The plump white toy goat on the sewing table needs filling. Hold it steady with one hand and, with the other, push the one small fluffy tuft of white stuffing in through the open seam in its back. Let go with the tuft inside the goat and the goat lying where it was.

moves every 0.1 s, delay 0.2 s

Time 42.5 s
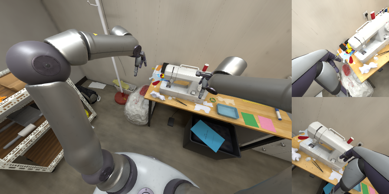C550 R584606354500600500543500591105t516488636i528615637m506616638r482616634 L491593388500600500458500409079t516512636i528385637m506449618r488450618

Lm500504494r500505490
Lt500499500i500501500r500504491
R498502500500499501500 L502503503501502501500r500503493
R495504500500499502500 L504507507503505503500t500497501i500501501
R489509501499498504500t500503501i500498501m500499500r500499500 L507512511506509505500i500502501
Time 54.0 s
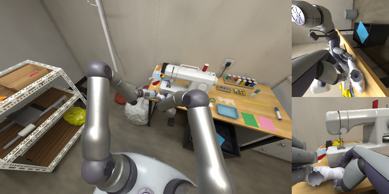C550 R538672394463569563570476567047t516520637i525583638m506583638r486581634 L518657393537554576408511537000t516457638i523442639m505463596r489472576

hold
Rt500504500i500497500m500498500r500498500
Rm500497500r500498500 Lm500502495
Rt500503499r500498500
Rt500503499i500498499m500497499r500497500
Rt500503499i500497499m500497499 Lm500502495
Ri500498500
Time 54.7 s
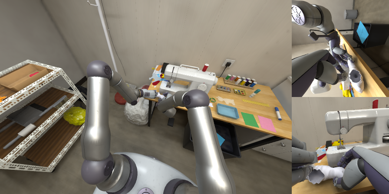C550 R538672394463569563570476567035t517526636i525578637m506579638r486574634 L518657393537554576408511537000t516457638i523442639m506463595r489472576

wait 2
L501506500
L502512501500500499500
Rr500499500 L503518503
Rt500500501 L503521505501500500500
L505517507
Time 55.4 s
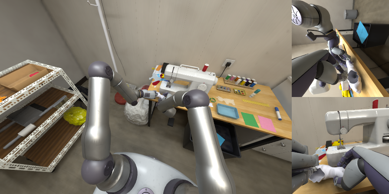C550 R538672394463569563570476567033t517527636i525576638m506578637r486574634 L518660393537553576408512537000t516457638i523442639m506463594r489472576

L505511509
Rr500499500 L506509511
Rm500499500 L506508511
L505507510
Rr500499500 L504506508m500501496
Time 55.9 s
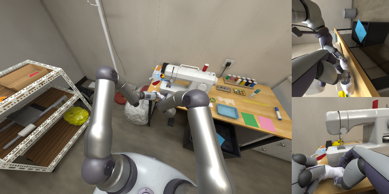C550 R538672394463569563570476567034t517527637i525576638m505578637r486573634 L521668398537553576408512537000t516457638i523442639m505463594r489472576

L502504505t501494498i500505498m500502498r500499503
Lt500501499i500497500m500501501r500498509
L500500500t500506499i501492500r500498510
Lt500507499i501492499m500500502r500498509
Lt499507499i501494499m500500502
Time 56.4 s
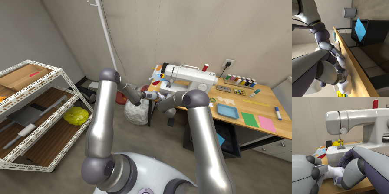C550 R538672394463569563570476567033t517527637i525576638m506577637r486572634 L522670401537553576408512537000t517458638i523440639m506464595r489471581

Lt499504500
Lt499501500i500497500m500500502
Lm500500502
Rr500499500
Lt499499500
Lt500495499i500503499m500500499r500501499
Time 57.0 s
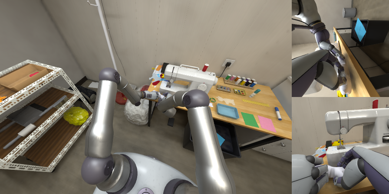C550 R538672394463569563570476567033t517527637i525576638m506577637r486571634 L522670401537553576408512537000t517464637i524433638m506464598r489469588

Lt500491498i499507498m500502495r500502495
Lt500490497i499509497
Lt500492498m500502495r500501495
Lt500498499i500501500m500502495r500501495
Lt499502501i500495502m500502495r500501495
Lt499503501m500502495r500501495
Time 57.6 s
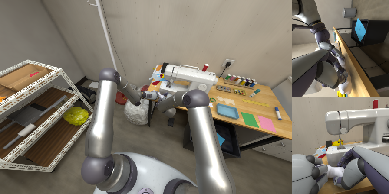C550 R538672394463569563570476567033t517527637i525576638m505577637r486571634 L522670401537553576408512537000t518457635i523441635m506464595r489471583

L499499498m500502495r500500498
L499498497i500498501m500501497r500499501
Lt499502500i500498501m500500501r500499504
Lt499504500i500496501m500499504r500498507
Lt499505501i500496501m500499506r500498509
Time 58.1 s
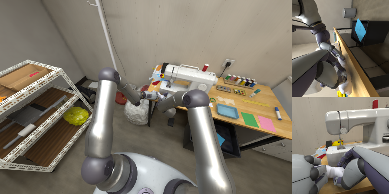C550 R538672394463569563570476567033t517527637i525576638m505577637r486571634 L522670400537553576408512537000t517461636i524436637m506466590r489471579

Li500496500m500499506
Lt499503500i500497500m500498504
Li500497500m500498503
Lt499502500
Li500497501
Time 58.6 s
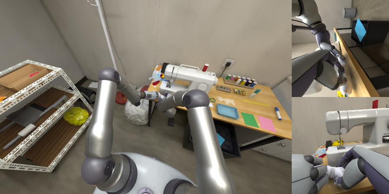C550 R538672394463569563570476567033t517527637i525576638m505577637r486571634 L522670400537553576408512537001t517465637i524432638m505464597r489469588

Lt500502500
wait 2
L499500499t501500500i500501500
L499499498499500500500t500496499i499505498m500501499r500501498
L497497496t500492498i499509497m500502495r500502495
L496494493t500491498i499509497
L495492490m500502495r500501495
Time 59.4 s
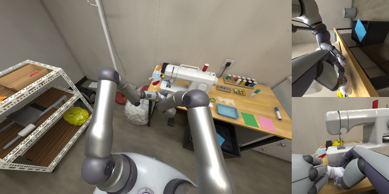C550 R538672394463569563570476567033t517527637i525576638m505577637r486571634 L522669399537553576408512537000t517463636i524436637m506464597r489470586

L495491489m500502495r500501495
L495489490t499506502i500492503m500499504r500498505
L496489493t499502501i500496502m500499503r500498505
L498493496t499504502i500494503m500498505r500498507
Lm500499503
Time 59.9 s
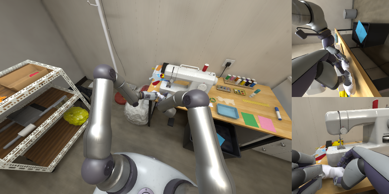C550 R538672394463569563570476567033t517527637i525576638m505577637r486571634 L519664394537553576408512537000t517462636i524436637m505465596r489470585

hold
Li500499500
hold
L499499500t499502500i500498500
Rt500498499i500502500m500501500r500503500 L497497499i500498500
Rm500502500r499506500 L495496497i500498500
Rt499491500i501508500m500508500r499514500 L493494496t500504500i500496500
